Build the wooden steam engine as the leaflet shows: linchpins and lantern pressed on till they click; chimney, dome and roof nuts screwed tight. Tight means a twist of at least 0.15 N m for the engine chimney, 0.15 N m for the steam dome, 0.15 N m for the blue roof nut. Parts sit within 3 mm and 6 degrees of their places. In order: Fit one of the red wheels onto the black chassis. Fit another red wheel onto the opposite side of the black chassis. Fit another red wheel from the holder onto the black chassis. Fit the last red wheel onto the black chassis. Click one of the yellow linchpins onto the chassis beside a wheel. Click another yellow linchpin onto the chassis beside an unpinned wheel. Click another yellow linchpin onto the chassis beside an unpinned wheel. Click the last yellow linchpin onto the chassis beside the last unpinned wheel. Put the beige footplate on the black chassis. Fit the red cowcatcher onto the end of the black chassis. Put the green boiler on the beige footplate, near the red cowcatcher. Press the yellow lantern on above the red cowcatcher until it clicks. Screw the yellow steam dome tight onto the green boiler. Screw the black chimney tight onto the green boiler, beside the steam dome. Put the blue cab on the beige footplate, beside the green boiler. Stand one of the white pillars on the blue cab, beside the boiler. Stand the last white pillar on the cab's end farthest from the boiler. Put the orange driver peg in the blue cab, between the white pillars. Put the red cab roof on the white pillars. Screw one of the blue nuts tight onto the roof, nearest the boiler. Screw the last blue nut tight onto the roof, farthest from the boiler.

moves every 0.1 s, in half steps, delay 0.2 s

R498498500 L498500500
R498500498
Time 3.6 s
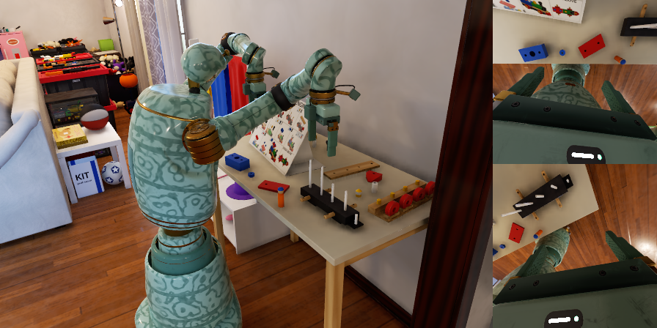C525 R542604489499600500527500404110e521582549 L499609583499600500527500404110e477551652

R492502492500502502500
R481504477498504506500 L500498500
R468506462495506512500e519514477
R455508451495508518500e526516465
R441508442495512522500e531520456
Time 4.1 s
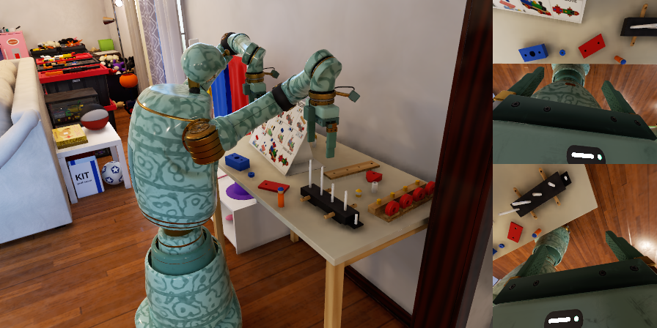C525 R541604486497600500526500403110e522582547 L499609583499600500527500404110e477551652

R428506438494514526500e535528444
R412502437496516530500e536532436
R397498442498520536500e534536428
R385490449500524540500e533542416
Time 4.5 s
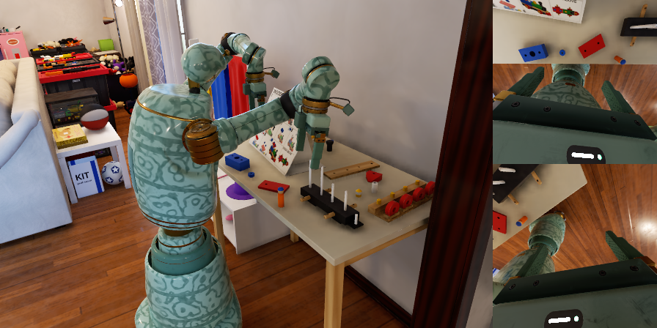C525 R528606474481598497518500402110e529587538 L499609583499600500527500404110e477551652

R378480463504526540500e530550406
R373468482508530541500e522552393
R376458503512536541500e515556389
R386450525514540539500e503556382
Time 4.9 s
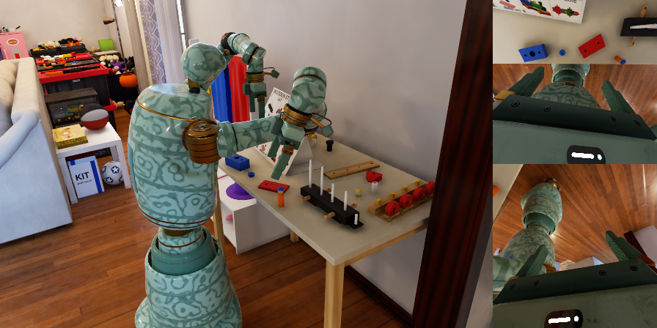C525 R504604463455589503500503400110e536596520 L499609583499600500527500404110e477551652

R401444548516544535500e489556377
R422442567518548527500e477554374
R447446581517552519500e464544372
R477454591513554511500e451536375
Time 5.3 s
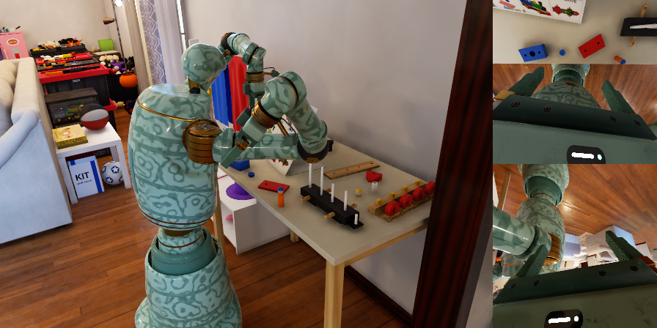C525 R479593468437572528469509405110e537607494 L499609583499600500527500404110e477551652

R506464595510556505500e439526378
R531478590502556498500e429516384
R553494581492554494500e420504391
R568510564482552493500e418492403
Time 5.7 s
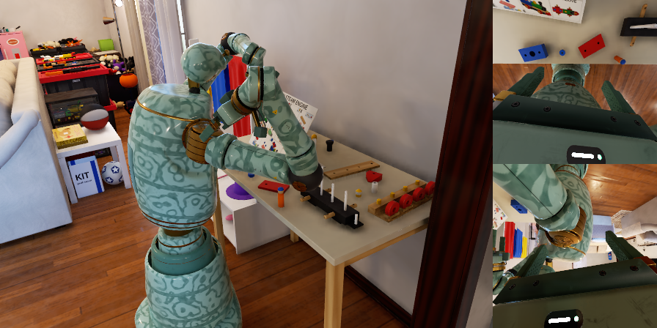C525 R473583487448563558434513426110e527614467 L499609583499600500527500404110e477551652

R577526547475548490500e415480413
R582540529471542490500e416470427
R580548509465536488500e421462439
R571554492461530488500e425454449
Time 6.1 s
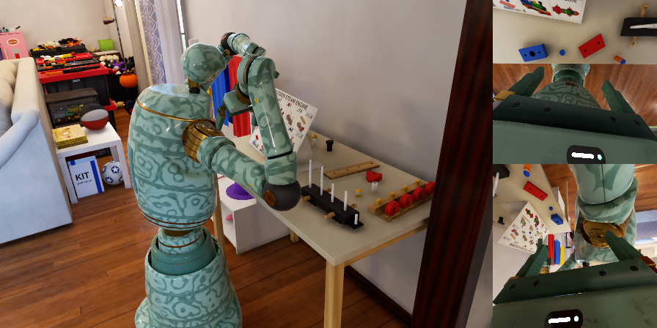C525 R487585502476574563411510455110e509613445 L499609583499600500527500404110e477551652

R561556478461524490500
R552554467460520492500
R543548458460514494500
R533542456462510494500
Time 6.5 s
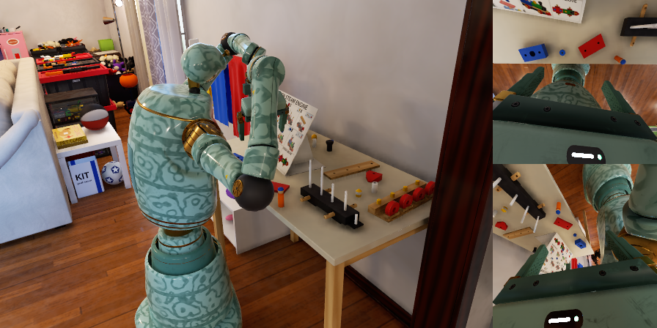C525 R503597501494590543404506473110e493604434 L499609583499600500527500404110e477551652

R525534457466508496500e458452492
R518526461470504498500e460450494
R512520465476502499500e470464496
R506514474482502499500e478476497
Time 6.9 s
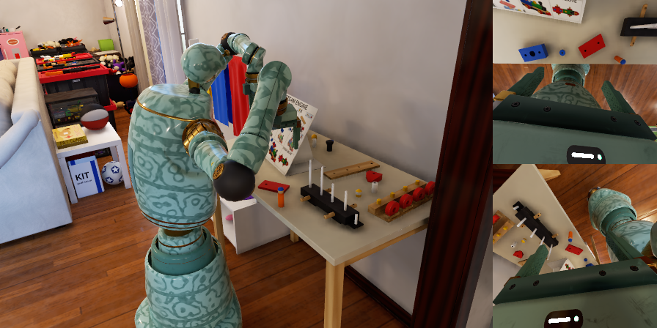C525 R511607492499599516402503480110e483593431 L499609583499600500527500404110e477551652

R503508484488502499500e488484499
R502502492
hold
hold
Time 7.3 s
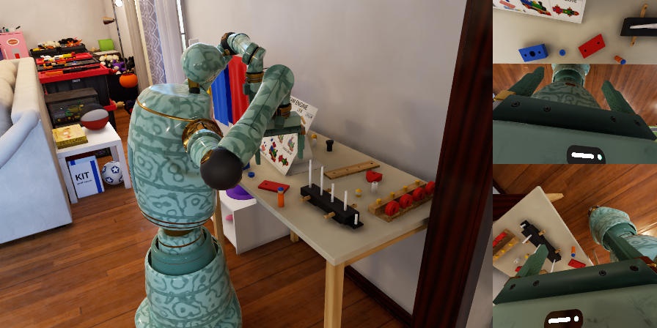C525 R513610486500600502402500481110e478587430 L499609583499600500527500404110e477551652

hold
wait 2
R498500500
hold
R498498500
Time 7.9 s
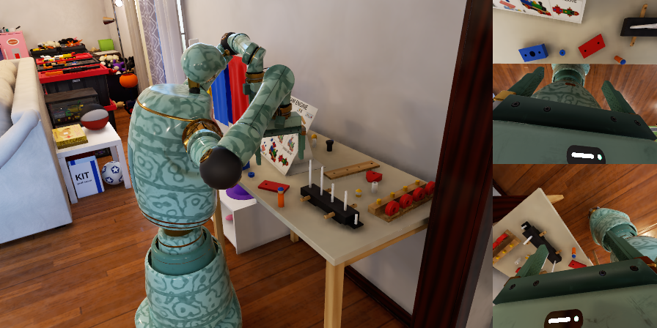C525 R514610485500600501402500481110e478587430 L499609583499600500527500404110e477551652

hold
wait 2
B501499499
B503496497
R500500500 B507492494
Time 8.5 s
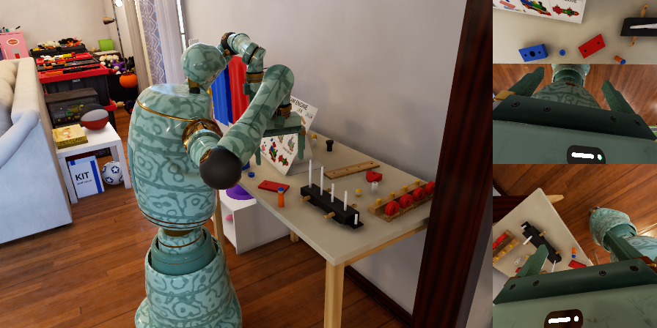C525 R513610485500600501402500481110e478587430 L499609583499600500527500404110e477551652

B511488490
B513484486
B516480484
B520476481
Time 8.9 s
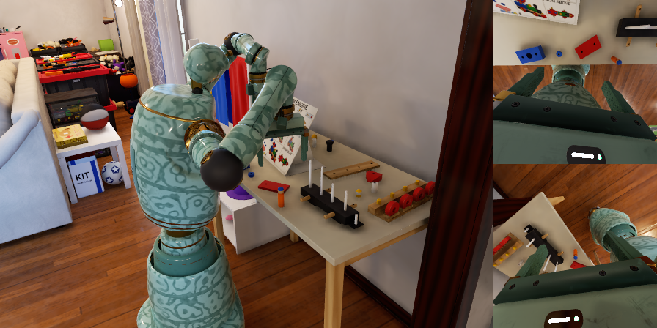C525 R516610481500600501401500483110e479587427 L503609579499600500525500403110e483551649

B522473479
B524471477
B525469475
B526468474
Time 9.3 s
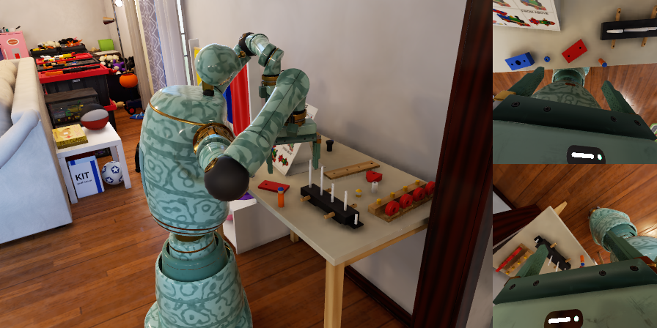C525 R522610468500600501401500489110e482587416 L515609566499600500520500402110e499551637

B526467474
B527467474
B527468475
B525469475
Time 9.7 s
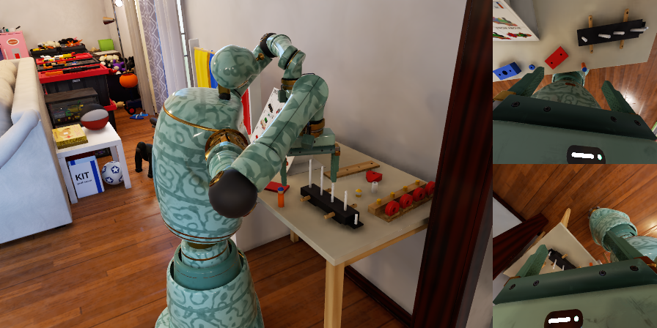C525 R530610449500600501400500497110e486587400 L530609548499600500512500401110e519551620

B524470476
B522472478
B520476481
B517479483
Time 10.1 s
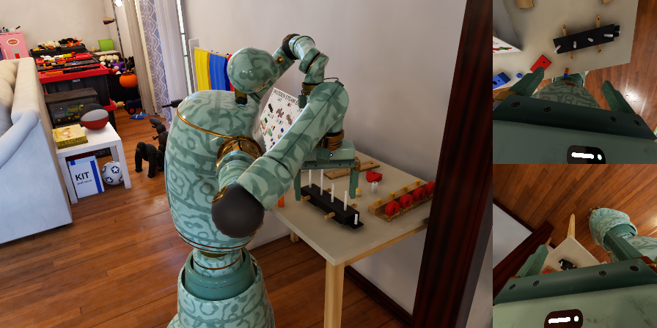C525 R536610430500600501400500504110e488587385 L544609529499600500504500400110e539551601

B514482486
B511487489
B508491492
B505495496
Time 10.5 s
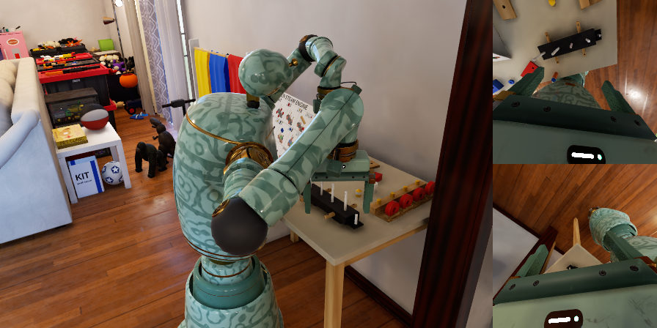C525 R539610417500600501400500510110e489587374 L552609515499600500499500400110e551551587

hold
hold
hold
hold
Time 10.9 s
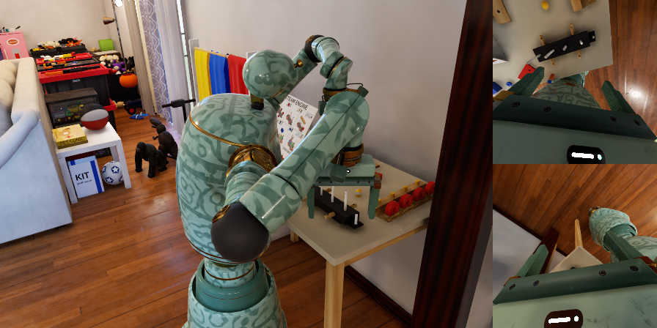C525 R540610413500600501401500511110e489587371 L555609511499600500497500400110e554551584

hold
R513530501500500500460e503512497 L504514526500490500460
R527562500500500500460e509524496 L511530555500480502460
R540588503500500500462 L520546582499470506468
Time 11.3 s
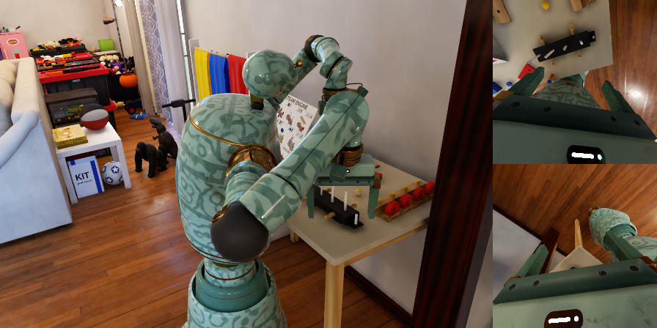C525 R540611413500600501401500511110e489587371 L555610511499600500498500400107e554551584

R548602505 L524552599498462507500
R553594522498494499500 L526554607498458509500
R554576544495488497500e606604505 L528552606498456511500
R561560574493482498500e641604527 L536552604497452511500
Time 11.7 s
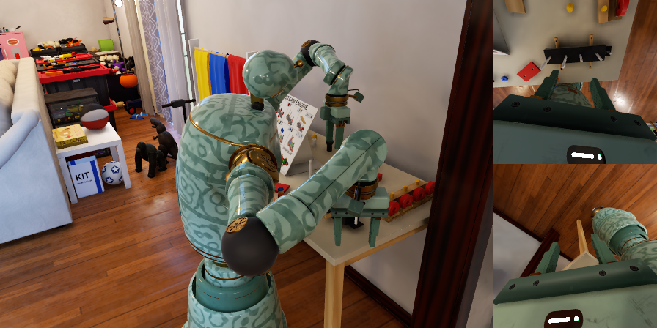C525 R549631414500600501401499511060e493593370 L560620530495600498523499403060e553557600

R566544599489478498500e655564544 L543552601495448512500
R561530613489474499500e651518562 L555552589491442513500
R555524616489474499500e639492573 L572550573486436512500
R553522617491474496500e625476581 L590548546488434509500
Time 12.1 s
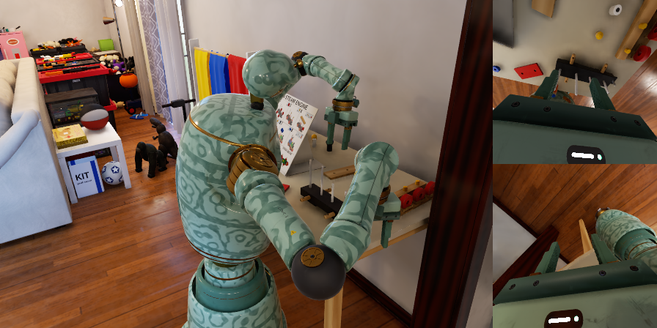C525 R563644432500600496400500496060e521612375 L568632552488599491558500418060e545570622

R549520618491472496500e610466588 L606546521490436509500
R548518618493472498500e599460601 L615542500491436506500
R548518620493474498500e589470610 L620540485492436502500
R550518620493476496500e576488617 L622536468494438499500
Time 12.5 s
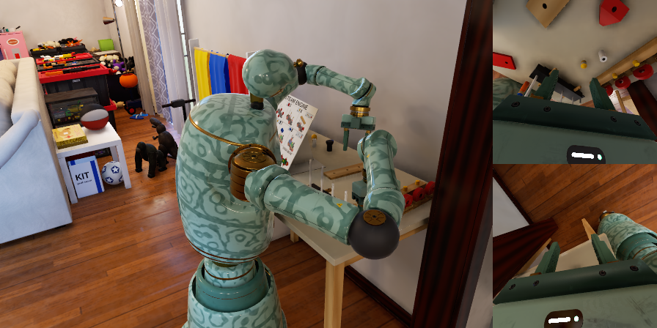C525 R574649458503599487403500475060e550608393 L589643561487596475590500456060e544580627

R552518621495478495500 L621534456496440499500
R556518618497478495500 L620530450497440497500
R562518617497480495500 L618528453497438495500
R563518614497482495500 L619528454497438495500
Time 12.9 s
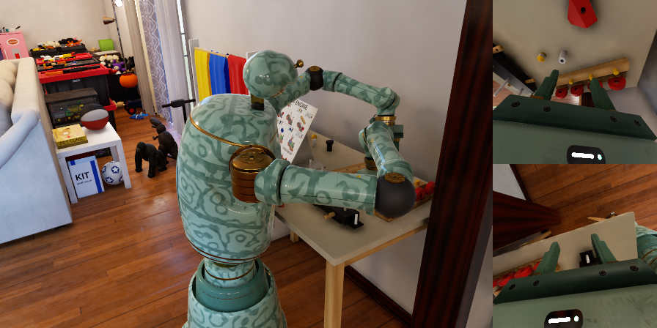C525 R586653484508598482409500459060e567603420 L615651553499595469600502501060e557584616

R562518608497482495500 L613526456497440495500
R552514584497486497500 L587518462497450495500
R535506559500490498500 L559510473499466496500
R516502531 L531502484499482496500
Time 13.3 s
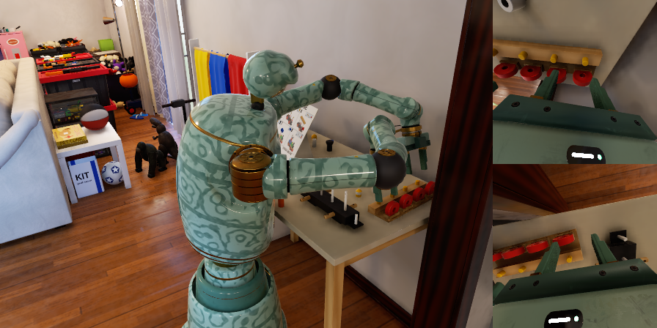C525 R599657508513597478415499447060e573602447 L640658544514594470589501545060e569589597

R504500509
hold
hold
hold
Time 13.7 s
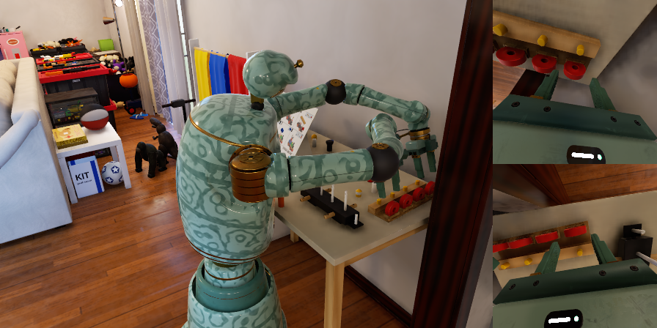C525 R603658514514597478417500444060e572602457 L645659542518594471584501555060e572591589

hold
hold
R498498500500500498500
hold
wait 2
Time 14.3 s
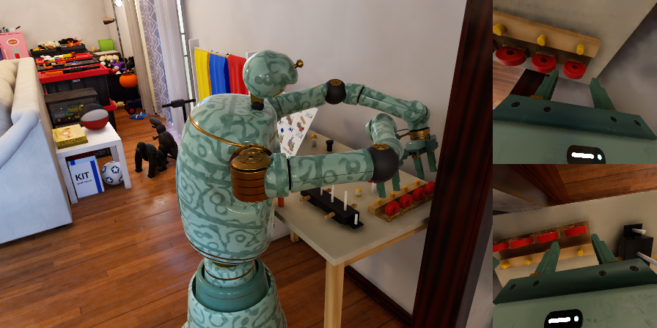C525 R603658514515597479417500444060e572602456 L646659541519594471584500555060e572591590

R500514498 L499512496
R499526494500502500500 L501526494
R500528492 L502528493
R501526494 L502524493
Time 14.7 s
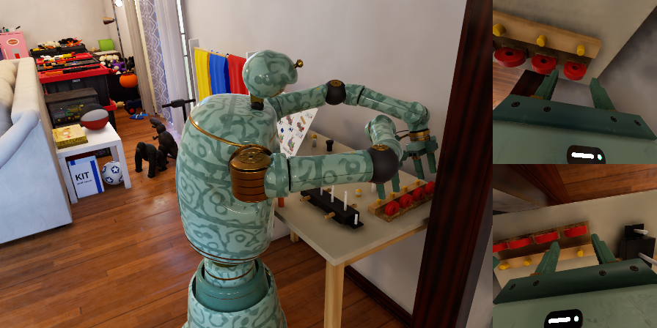C525 R603660513515596478417501444060e572602456 L646661541519594471584500555060e572592589

R501524496 L502522493
R503522495 L504522493
R502522493 L504522493e506512482
R502522493 L504522493
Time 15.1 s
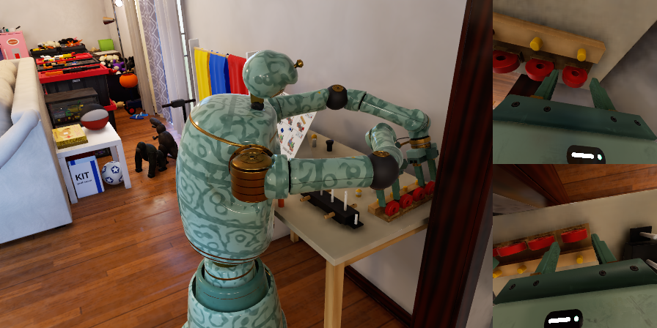C525 R603666512515596478417500445060e572606456 L647667539519594471584500555060e573596587

R503522495 L502520491
R503520495e500504498 L502520493
R501512498 L501510498500500500500
hold
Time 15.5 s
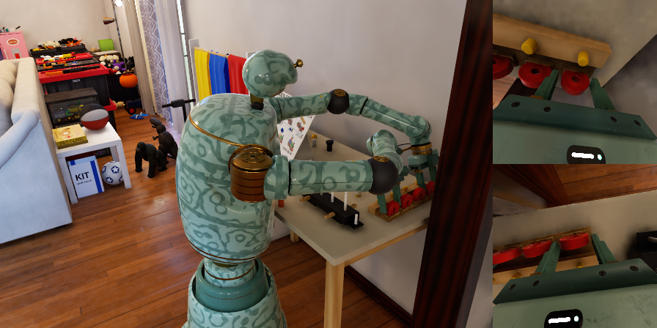C525 R604671511515596478417501445060e572609455 L647672538519594471584500555060e574599584

L498498499
R498498500500500500460 L500498498500500500460
R498498499500500500460 L500500500500500500460
R498498499500500500460 L498500500500500500460
R500498500500500500490 L498498500500500500490
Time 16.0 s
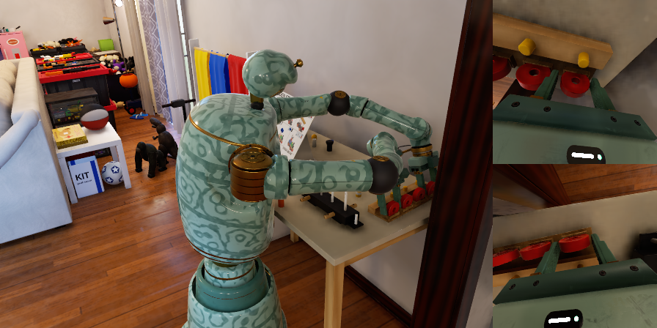C525 R605672511515596478417501445055e572609455 L648673537518594471584501555051e574600583

R500498500500500500490 L498498500500500500490
R498498500500500500490 L500498500500500500490
hold
hold
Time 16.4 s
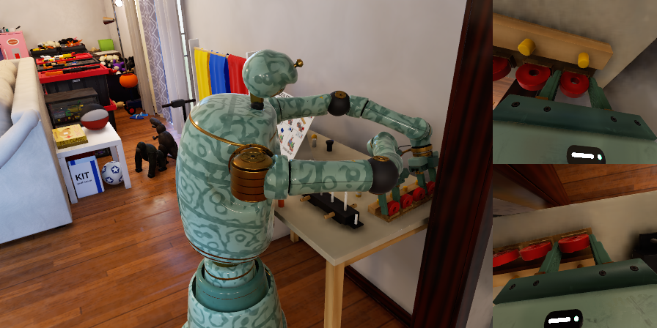C525 R605672511515596478417500445051e572609455 L648673537518594471584501555051e574601583

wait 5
R500498498
hold
hold
hold
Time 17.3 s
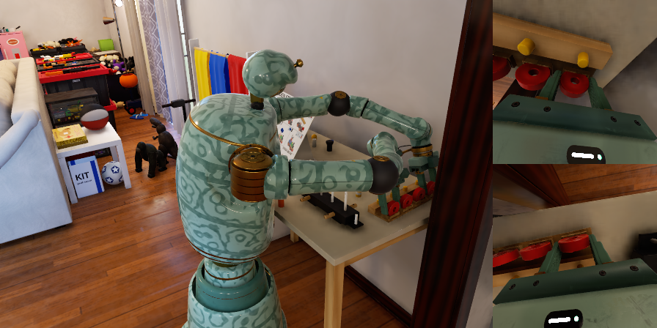C525 R605672510515596478417500445051e572609455 L648673538518594471584501555051e574601582

R498468499 L498470500
R498438499 L498442499
R489430498 L489424498500506500500
R476440496 L478426495500514500500
R451456492 L458436490500526500500
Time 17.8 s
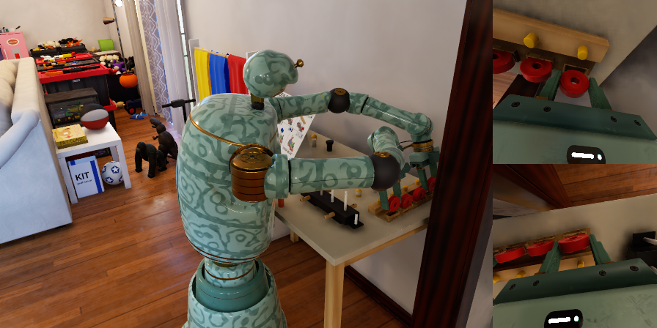C525 R605666510515596478417501445051e572604454 L648667537519594471584501555051e574597584

R429472487 L436452483500540500500e484460537
R429482487 L411462474500554502500
R442490490 L393468468500564502500
R466496496500500502500e500506492 L388472470500566502500
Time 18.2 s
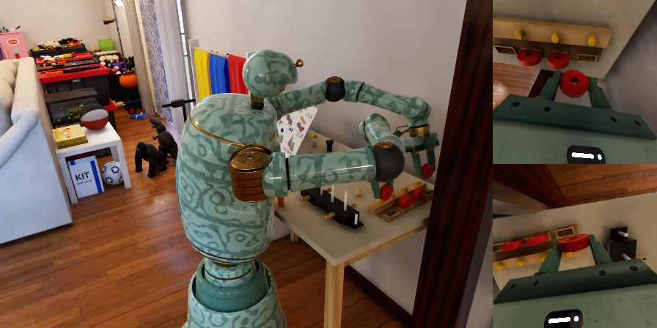C525 R595656509516596479417501445051e572598449 L639653535514594468593499538051e571588590

L392476471500562502500
L414482476500550502500
L440488484500534502500
L469494493500518502500
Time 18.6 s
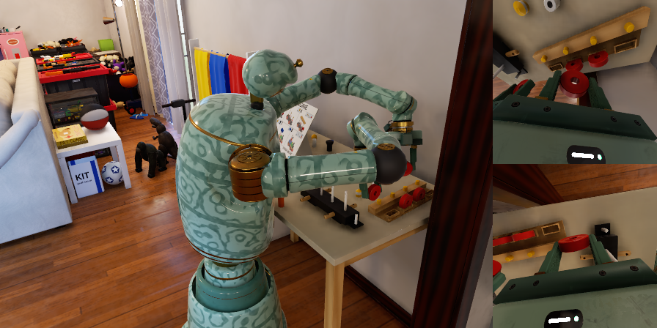C525 R587654507515597479417501445051e572598446 L616647529498594466600499491051e566583599

L489498498
hold
hold
L498498499
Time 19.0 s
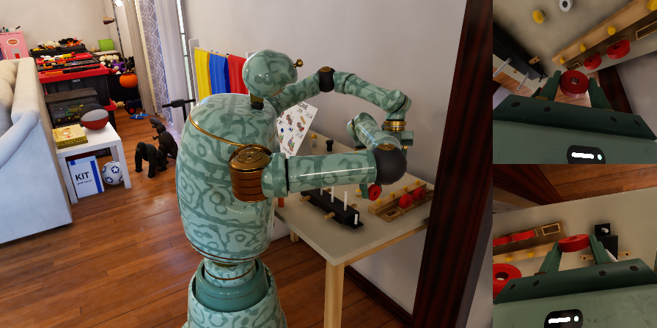C525 R587654507515597479417501445051e572598447 L608645527492594467597500475051e566582600

R498492499e496480501 L498490499
R498478499500500498500e490454502 L498478500e495488497
R496466501e484438504 L496466501e493480498
R496456501e481430505 L496456501e490472494
R500448500e479426505 L498448499e488466493
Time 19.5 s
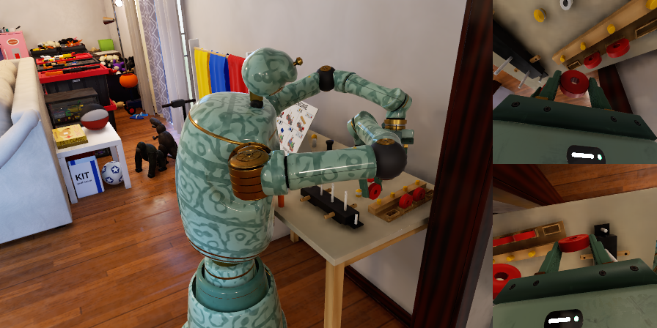C525 R587652507515596479417501444051e571593447 L608643527491594467597500475051e565581600

R500442498e478422503 L498442499e488460493
R498452499e482438502 L498452500e490466492
R498460500e483448504 L500460500500500498500e490470494
R500460500e483448506 L500462500e490468492
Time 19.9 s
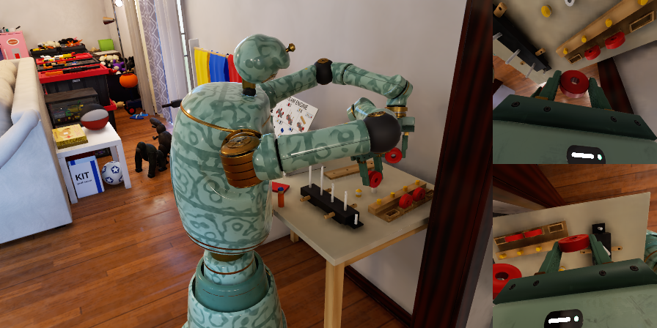C525 R587641507516596478417501444051e567576448 L608632527492594467597500475051e563573598

R498454500e483444506 L498454500e491464490
R498456500e483446506 L498454500e491464490
R500458500e485448506 L500460500e491466490
R500458500e484448504 L500458500e493466489
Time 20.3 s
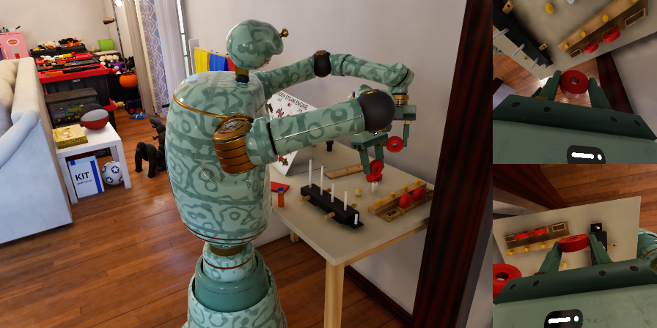C525 R586632507516596478417501444051e563564449 L608622527492594467597499475051e561565597

R500456500e485446506 L498456500e493466489
R500456500e485446506 L498456500e493464489
R498456500e485446506 L500456500500500500500e493466487
R498456500e485446506 L500458500e495468487
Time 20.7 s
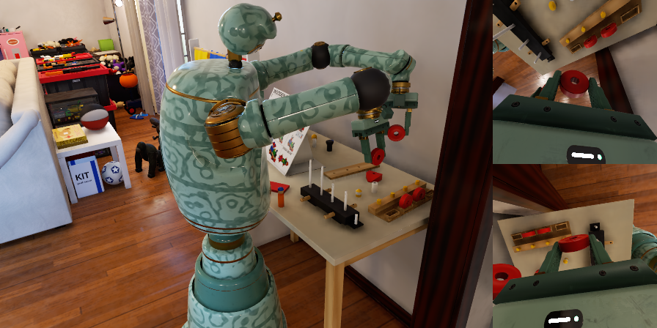C525 R587622507516596479417501444051e559552451 L608613527492594467597500475051e559558595

R500464498e487450507 L500466500e495472489
R500474500e489460507 L500476500e496478493
R500488500e493476506 L500488500500500500500e501494494
R500496500e496488501
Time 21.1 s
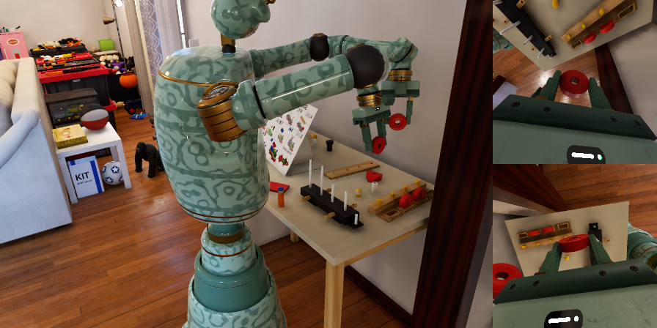C525 R587613507515596478417501444051e556541453 L608604527492594467597500475051e557551593

hold
hold
hold
hold
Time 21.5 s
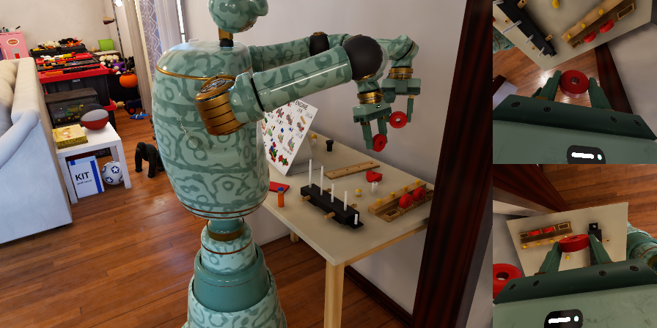C525 R587612507516596479417501444051e555537453 L608603527491594467597500475051e557550592

R481518498500482502500 L487524497500510502500
R460540495500460502500 L474552494500522502500
R442560492500440500500 L462576489500532500500
R430574490500428500500 L453590487500540500500
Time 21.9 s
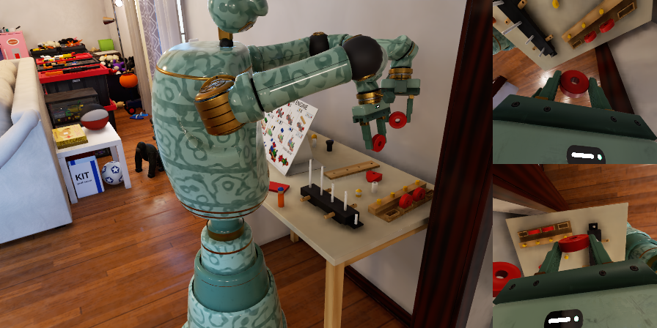C525 R585614507516597480420501440051e555538452 L607605527490594467596501472051e557551592

R424580492500424500500 L447600486500542500500
R422582492500422502500 L448602488500542500500
R422584492500422502500 L450602488500544500500
R422584492500422500500 L450600488500544500500
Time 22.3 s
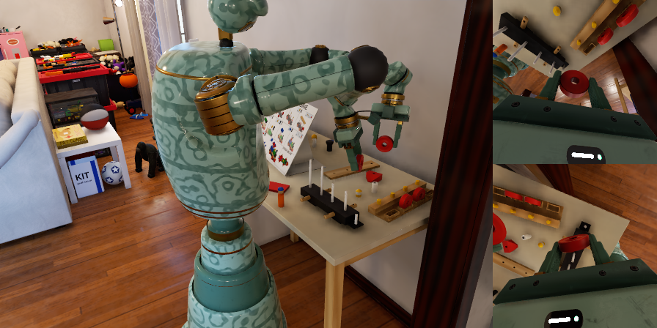C525 R571630505525596490461501408051e557543446 L598625524481594471584501446051e557563592

R426582491500426500500 L450598490500542500500
R432578492500432500500 L454592491500538500500
R447562492500446500500 L465572492500530500500
R464542495500464500500 L476548494500520498500
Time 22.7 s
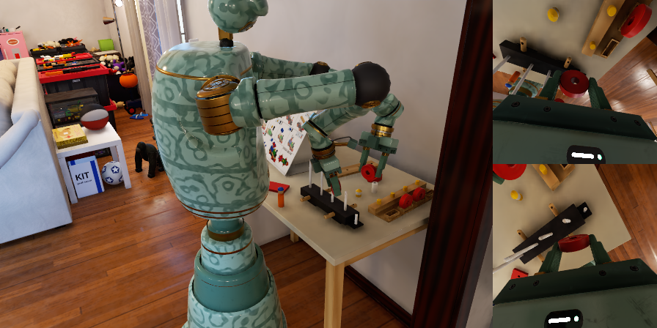C525 R554649504526596506520501402051e558551446 L586648522472594479562501421051e557577588

R481520498500482502500 L487522497500510498500
hold
R500498498498500500500 L500500500
hold
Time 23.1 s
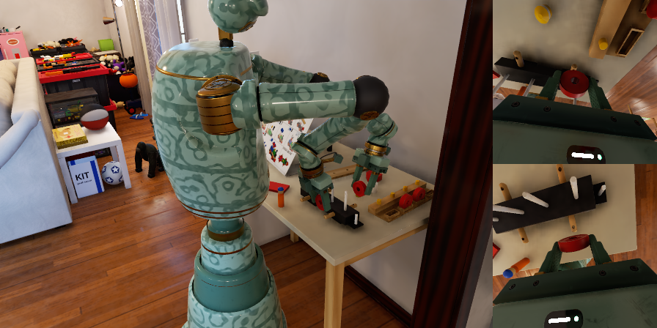C525 R546659503523596514548501412051e558558447 L581659520470594483548500412051e555584584

L500498500
hold
hold
hold
R500524502501500498500 L499526502
